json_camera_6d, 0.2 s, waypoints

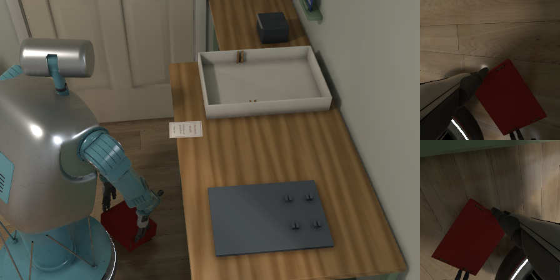R -341 337 2219, -64 -3 77, 13 98 15, 30, tips 56 104 75, 26 143 96, 3 153 102. L -403 293 2258, 60 80 -1, 62 -46 -63, 30, tips 55 -104 74, 27 -145 95, 3 -153 102. Base. Camera 2049, 1 -68 -73
{"right": {"position": [-0.341, 0.337, 2.219], "rotation": [0.757, -0.191, 0.625, 0.126, 0.981, 0.148], "gripper": 0.030, "thumb": [0.056, 0.104, 0.075], "index": [0.026, 0.143, 0.096], "middle": [0.003, 0.153, 0.102]}, "left": {"position": [-0.403, 0.293, 2.258], "rotation": [0.512, -0.374, 0.773, 0.619, -0.463, -0.634], "gripper": 0.030, "thumb": [0.055, -0.104, 0.074], "index": [0.027, -0.145, 0.095], "middle": [0.003, -0.153, 0.102]}, "base": [0.000, 0.000, 0.000]}

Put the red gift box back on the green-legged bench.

{"right": {"position": [-0.343, 0.333, 2.221], "rotation": [0.762, -0.199, 0.616, 0.120, 0.979, 0.167], "gripper": 0.026, "thumb": [0.056, 0.104, 0.075], "index": [0.026, 0.144, 0.096], "middle": [0.005, 0.145, 0.110]}, "left": {"position": [-0.399, 0.293, 2.256], "rotation": [0.511, -0.384, 0.769, 0.605, -0.475, -0.639], "gripper": 0.026, "thumb": [0.055, -0.104, 0.075], "index": [0.027, -0.145, 0.096], "middle": [0.004, -0.145, 0.110]}, "base": [0.000, 0.000, 0.000]}
